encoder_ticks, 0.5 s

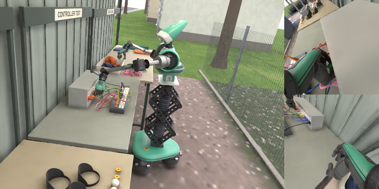R joints 34 64 -11 81 95 -82 -25, 491 -414 1034, -15 25 -96, 87 49 0, 12, tips 17 28 106, 17 66 108, 6 44 74, -10 41 65, -21 39 60. L joints 88 40 -110 66 63 -77 136, 603 368 883, 23 -9 -97, 9 -99 11, 2, tips 17 -34 107, 19 -57 107, 6 -45 63, -10 -43 56, -22 -42 51. Torso joints 315. Base. Camera 228 2149 1646, -1 -93 -36, -99 -4 13
2430,2775,1925,2969,3132,1117,1764,12,17,28,106,17,66,108,6,44,74,-10,41,65,-21,39,60,3049,2501,801,2799,2767,1170,3595,2,17,-34,107,19,-57,107,6,-45,63,-10,-43,56,-22,-42,51,315,0,0,2048

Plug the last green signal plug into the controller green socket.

2437,2771,1919,2962,3128,1114,1762,12,17,27,107,17,67,108,6,43,74,-10,41,65,-21,39,59,3036,2454,812,2719,2779,1177,3561,0,22,-60,87,24,-33,90,6,-45,62,-10,-43,56,-21,-42,51,315,0,0,2048
